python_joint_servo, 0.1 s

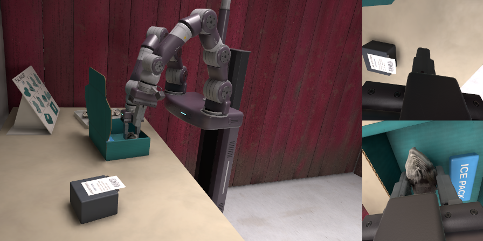R joints -34 36 18 97 0 29 -56, 398 37 68, 0 0 -100, 100 0 0, 45. L joints 9 15 13 107 5 33 -104, 465 246 210, 21 -1 -98, -98 1 -21, 0. Torso joints 676. Base. Camera 859 1165 551, -51 -80 -30, -86 50 11
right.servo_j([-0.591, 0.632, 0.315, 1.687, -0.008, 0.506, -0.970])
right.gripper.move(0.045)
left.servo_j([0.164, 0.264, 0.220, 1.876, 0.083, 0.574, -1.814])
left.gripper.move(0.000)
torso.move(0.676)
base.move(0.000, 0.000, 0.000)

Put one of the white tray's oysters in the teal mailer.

right.servo_j([-0.591, 0.686, 0.339, 1.661, -0.009, 0.448, -0.968])
right.gripper.move(0.037)
left.servo_j([0.164, 0.263, 0.220, 1.877, 0.084, 0.574, -1.815])
